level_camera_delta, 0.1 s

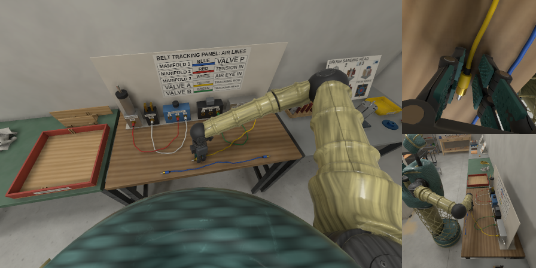R -6 764 413, 0 100 0, 39 0 -92, 22. Base. Head -3 53. Camera 782, 0 80 60, 100 0 0

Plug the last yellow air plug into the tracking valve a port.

R500503501500500500478
